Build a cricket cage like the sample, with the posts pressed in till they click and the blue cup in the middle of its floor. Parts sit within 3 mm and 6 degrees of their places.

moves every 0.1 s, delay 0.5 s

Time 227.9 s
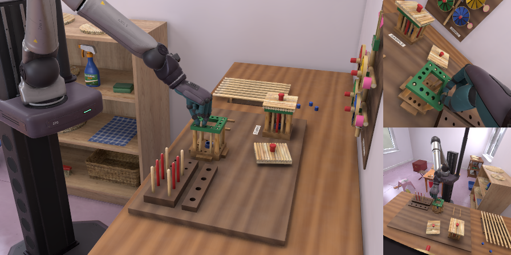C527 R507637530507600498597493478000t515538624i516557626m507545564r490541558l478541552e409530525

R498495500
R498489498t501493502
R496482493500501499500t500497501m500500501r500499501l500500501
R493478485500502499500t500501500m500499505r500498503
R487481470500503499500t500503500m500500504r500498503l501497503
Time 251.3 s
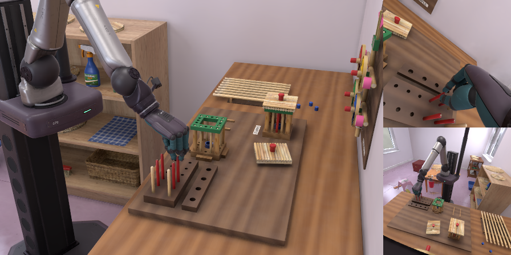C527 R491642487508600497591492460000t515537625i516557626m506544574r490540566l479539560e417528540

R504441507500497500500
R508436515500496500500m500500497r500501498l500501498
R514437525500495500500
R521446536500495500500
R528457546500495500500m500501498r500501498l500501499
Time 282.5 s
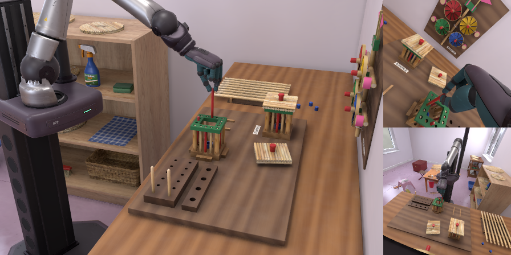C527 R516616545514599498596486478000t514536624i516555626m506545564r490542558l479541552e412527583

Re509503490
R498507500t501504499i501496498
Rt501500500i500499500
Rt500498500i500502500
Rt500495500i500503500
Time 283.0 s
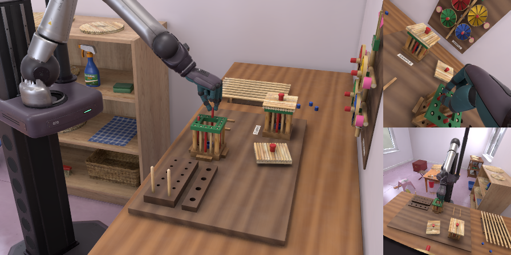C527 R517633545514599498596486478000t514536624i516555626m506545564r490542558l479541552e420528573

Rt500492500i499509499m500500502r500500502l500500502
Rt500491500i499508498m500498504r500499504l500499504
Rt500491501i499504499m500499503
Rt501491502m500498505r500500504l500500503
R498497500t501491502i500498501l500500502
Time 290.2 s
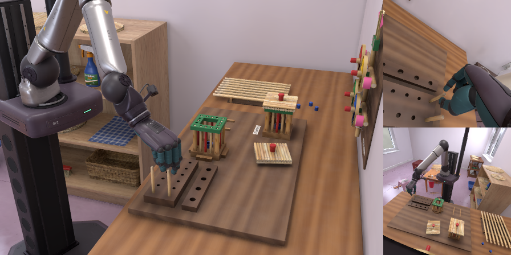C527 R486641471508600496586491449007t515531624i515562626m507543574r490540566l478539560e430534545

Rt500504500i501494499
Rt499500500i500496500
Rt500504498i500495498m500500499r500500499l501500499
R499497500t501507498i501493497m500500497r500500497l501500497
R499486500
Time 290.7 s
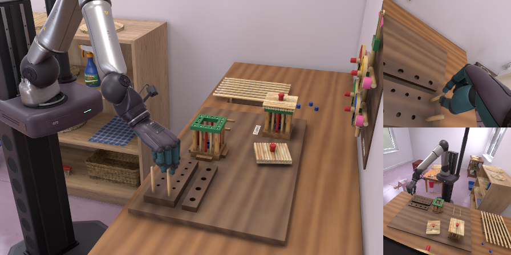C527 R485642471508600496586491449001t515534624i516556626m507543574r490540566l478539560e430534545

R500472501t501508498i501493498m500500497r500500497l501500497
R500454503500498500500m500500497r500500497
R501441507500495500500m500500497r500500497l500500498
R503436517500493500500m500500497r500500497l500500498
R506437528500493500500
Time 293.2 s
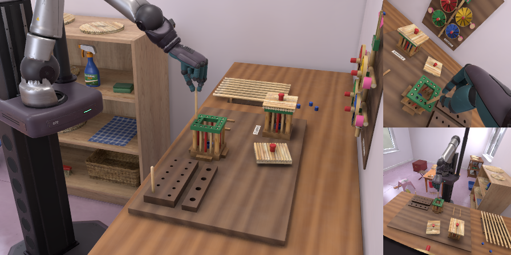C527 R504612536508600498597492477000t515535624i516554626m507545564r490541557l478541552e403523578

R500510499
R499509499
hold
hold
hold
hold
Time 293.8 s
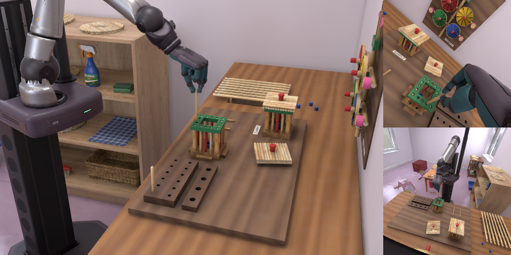C527 R504614536508600498597492478000t515535624i516554626m507545564r490541557l478541552e404523578

R499512500
R500526501
R500544500
R500553500
R498552499
R498543499
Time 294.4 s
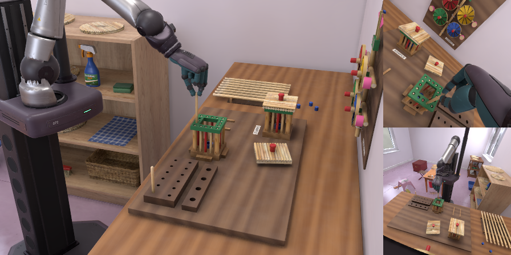C527 R504616536508600498597492478000t515535624i516554626m507545564r490541557l478541552e405523577

R497527499
Rt502506498i501494498r500501500
Rt500502499i500498499
Rt500499500i500501500r500499500
Rt500497500i500503500r500499500
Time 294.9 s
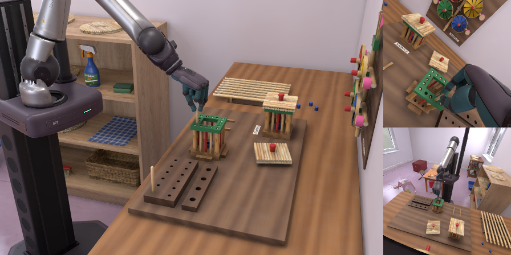C527 R505630536508600498597492478000t515535624i516554626m507545564r490541557l478541552e413525572

R499500500t500495500i499505500
Rt500494500i499508499m500500502r500500502l501498502
Ri499506500m500497505r500499506l500498505
Rt500499500l500499505
Rt500503500m500499504r500500504
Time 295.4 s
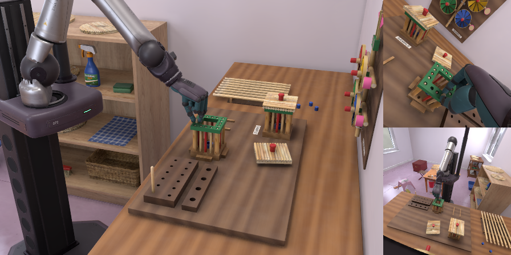C527 R505637536508600498597492478000t515535624i516555626m507545564r490542558l478541552e417526567

R499493500r500500502l501500502
R498488498m500500502r500500502l501500502
R494481491500502500500i500499500m500500502r500500502
R489479481500503500500m500500502l500500501
R481482464500506500500l500500501
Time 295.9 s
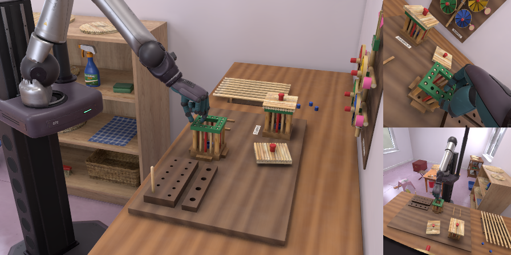C527 R505637536508600498597492478009t515528624i515562626m507542569r490540563l478539556e417526567

R474487449500508500500m499501502e488495486
R468493438500510500500
R466496432500511500500
R465498431500511500500
R465499431500511500500
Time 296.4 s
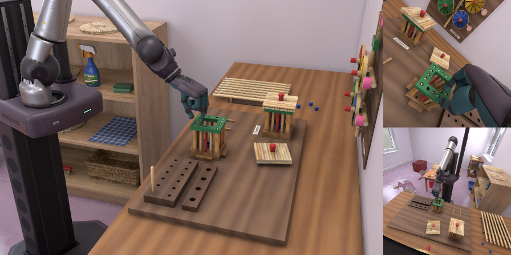C527 R504633534508600498597492476006t515531624i515562626m507542572r490540566l479539559e414525569

R465500431500511500500
R465501431500511499500
R465503431499511499500
R466507433499510500500
R471513445499509500500
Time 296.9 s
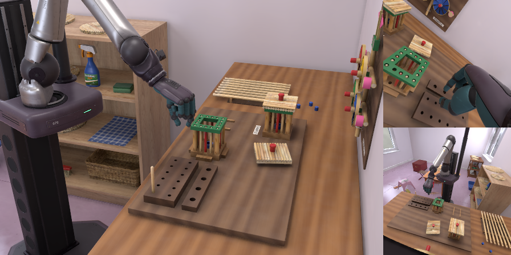C527 R493630512508600497593492465006t515531624i515562626m506543574r490540566l479539560e411523563

R479518458500507500500
R487516476500505500500
R492510488
hold
hold
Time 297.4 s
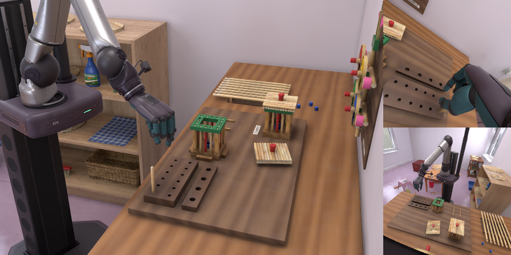C527 R480631486508600496587491452006t515531624i515562626m506543574r490540566l479539560e415525555

hold
hold
R500505500
R500511500
R500515500
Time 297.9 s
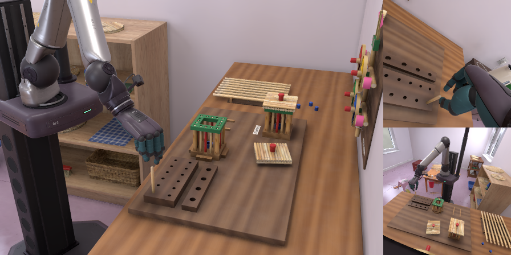C527 R475636475507600495584492446006t515531624i515562626m506543574r490540566l479539560e420528549

R499516500
hold
R498506500
hold
hold
hold
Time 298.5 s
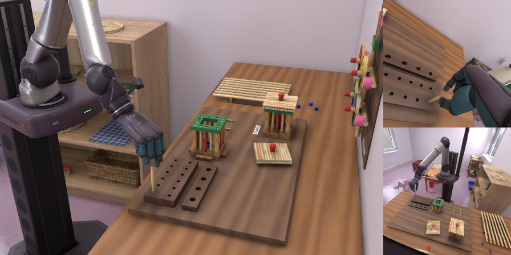C527 R475638475507600495584492446006t515531624i515562626m506543574r490540566l479539560e422529548

Rt500504500i501494500
hold
Rt500504500i501493499
Rt500504500i501494499
Rt500500501i500496500
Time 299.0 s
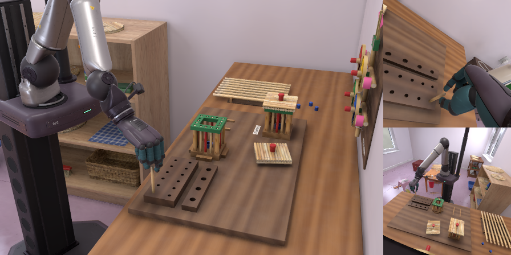C527 R475642475507600495584492446006t515531624i515562626m506543574r490540566l479539560e423530547

Rt500504499i500496499m500500499r500500499l500500499
R499498500t501507497i501493497m500500497r500500497l501500497
R499487500i501494497
R500473501t501509498i501492498m501500497r500500497l501501497
R501455503500498499500t501509498m501500497r500500497
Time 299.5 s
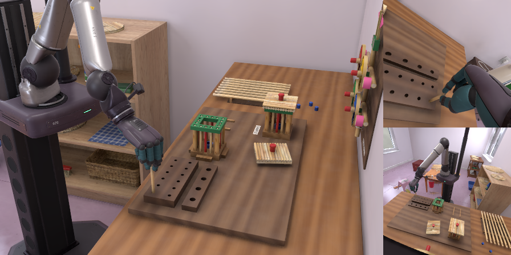C527 R475642475507600495584492446000t515535624i516555626m506543574r490540566l479539560e423530547

R502443507500495499500m500500497l500500498
R505437514500494500500i502491497m500500497r500500497l500500498
R509438524500493500500
R514446536500493500500m500500497r500501498l500501498
R519456547500492500500
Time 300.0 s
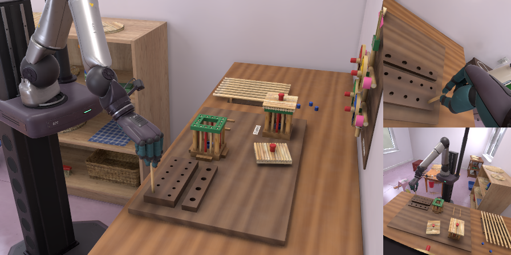C527 R475637475507600495584492446000t515536624i516554626m506543570r490540562l479540556e422529548

R523469555500492500500
R526480560500492500500m500501499r500501499l500501499
R527489563500492500500
R528495565501492500500
R528498566501492500500e494500518
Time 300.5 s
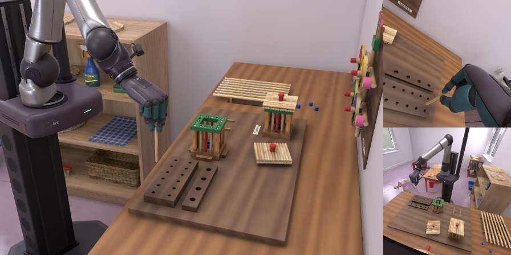C527 R479615483508600496588491453000t515536624i517554626m507543566r490541559l479540553e408523558

R529499566501493500500e502503526
R529500566500493500500e508506535
R528500566500492500500e512509541
R528501566500492500500e511510540
R527502563500492500500e510509534
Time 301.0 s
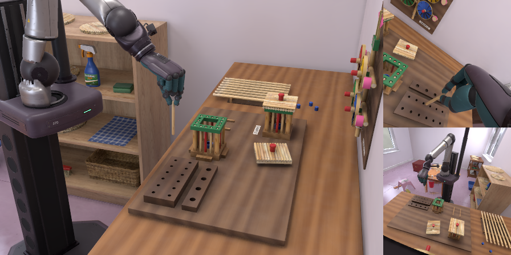C527 R489609506508600497593491463000t515536624i517554626m506544564r490542558l478541552e398520565

R522506552500494500500
R516510538500495499500
R509509523
hold
hold
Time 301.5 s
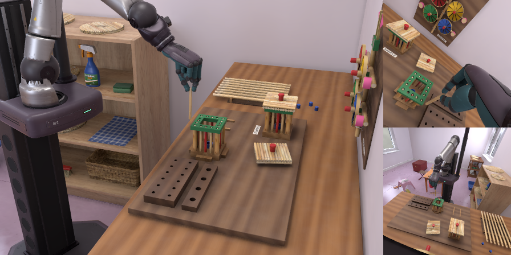C527 R501609531508600497596492472000t515536624i517554626m506544564r490542558l478541552e401522577

hold
hold
hold
R498502500500500499500t502508498r499501499
R498504499499500497500
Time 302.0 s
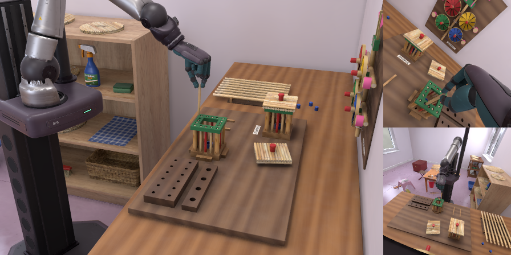C527 R507612543509600498597491477000t515536624i517554626m506544564r490542558l478541552e404525583

R498506499
R498506499
R498507499
R499507500
hold
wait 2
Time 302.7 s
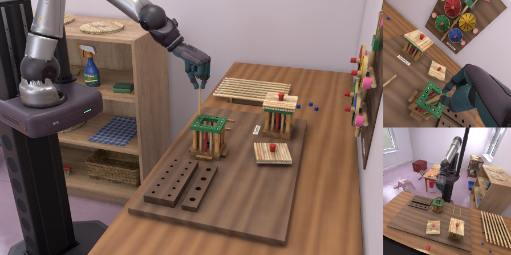C527 R507613543511599497597489478000t515536625i517554626m506544564r490542557l478542552e403524582

hold
R498512499
R498525499
R499539499
R499546499e525503478
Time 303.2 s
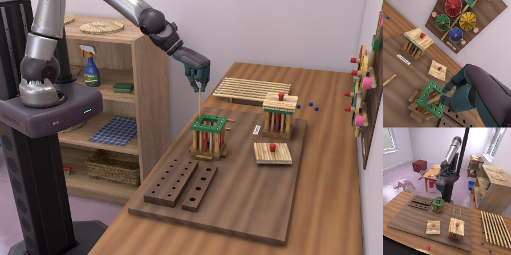C527 R507616543511599497597488478000t515536625i517554626m506544564r489542557l478542552e404524582

R499547499e526504474
R498542499e525505480
R497532499e521506489
R497520500e514505497
R498509500t501505499i500496499e507503500
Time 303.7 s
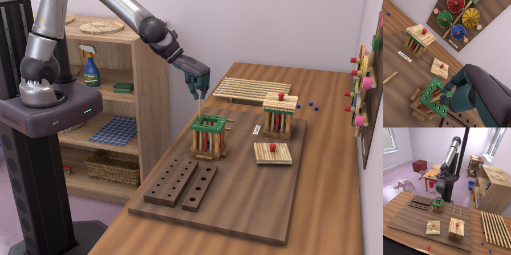C527 R507623543511599497597488478000t515536625i517554626m506544564r489542557l478542552e407524580

Rt500501500i500499500e503502501
Rt500498500i500501500
Rt500495500i500503499
Rt500492500i499508499m500500502r500499502l500499501
Rt500492500i499508499m500499505r500500503l500500503
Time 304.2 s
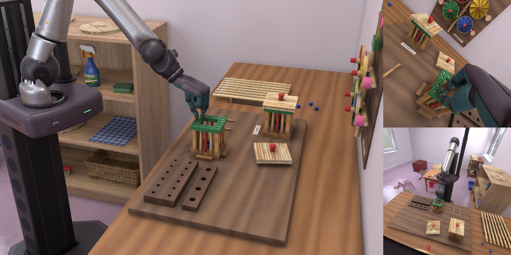C527 R507637543511599497597488478000t515536625i517554626m506544564r489542557l478542552e416526573

Rt500492500i499505499m500500504r500499504l501498505
Ri499501500m500500504l500500503
R499497500t500495501m500501504r500500502l500500502
R499491500t500502500i500499500m500500502r500500502l500500502
R500484500t500505500m500500502
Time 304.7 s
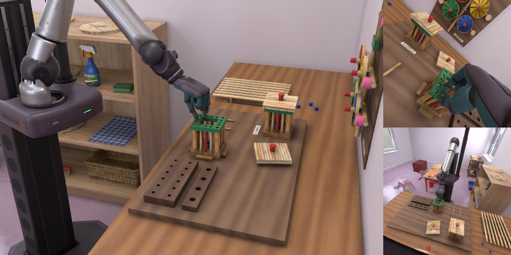C527 R507637543511599497597488478002t515534624i517558626m506544565r490542557l478541552e417527573

R500480500501500501500i500499500m500500502r500500502e490496506
R501478499501500504500r500500502l501500501e493500519
R501479497501500506500m500500502e498505528
R504486491502500508500
R506493487502501509500r500499501l500499501
